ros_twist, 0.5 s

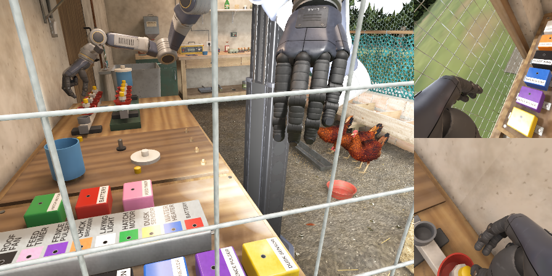R 535 -386 991, 0 0 -100, 99 14 0, 20, tips 15 29 124, 24 64 125, 6 64 125, -10 41 63, -22 40 56. L 322 551 1110, 0 0 -100, -77 -64 0, 96, tips 15 12 123, 21 -106 124, 4 -106 125, -13 -107 122, -28 -104 102. Base. Camera 578 801 1221, -43 -82 -38, -88 47 -2

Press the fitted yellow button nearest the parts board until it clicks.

right_twist: {linear: {x: -0.002, y: -0.003, z: -0.027}, angular: {x: 0.00, y: 0.00, z: 0.00}}
right_gripper: {position: 0.021}
right_thumb: {thumb_x: 0.000, thumb_y: 0.000, thumb_z: 0.000}
right_index: {index_x: 0.000, index_y: 0.000, index_z: 0.000}
right_middle: {middle_x: 0.000, middle_y: 0.000, middle_z: 0.000}
right_ring: {ring_x: 0.000, ring_y: -0.001, ring_z: 0.002}
right_little: {little_x: 0.002, little_y: 0.001, little_z: 0.005}
left_twist: {linear: {x: 0.000, y: 0.000, z: 0.000}, angular: {x: 0.00, y: 0.00, z: 0.00}}
left_gripper: {position: 0.096}
left_thumb: {thumb_x: 0.000, thumb_y: 0.000, thumb_z: 0.000}
left_index: {index_x: 0.000, index_y: 0.000, index_z: 0.000}
left_middle: {middle_x: 0.000, middle_y: 0.000, middle_z: 0.000}
left_ring: {ring_x: 0.000, ring_y: 0.000, ring_z: 0.000}
left_little: {little_x: 0.000, little_y: 0.000, little_z: 0.000}
cmd_vel: {linear: {x: 0.000, y: 0.000}, angular: {z: 0.000}}
